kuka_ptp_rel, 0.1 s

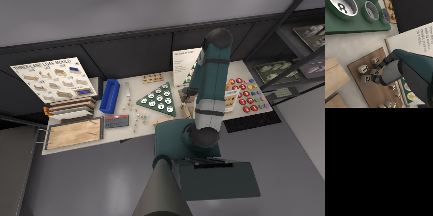R joints 9 56 128 -32 -42, 450 -76 30, -8 -39 -92, 89 39 -25, 9, tips 15 30 124, 15 64 126, 6 43 74. Torso joints 827. Base. Head -3 68. Camera -3 170 893, 37 -2 -93, -5 -100 0

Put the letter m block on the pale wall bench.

GRIP(2.3)
SET_thumb({thumb_x 0.1, thumb_y 1.6, thumb_z 0.1})
SET_index({index_x 0.0, index_y -1.9, index_z 0.0})
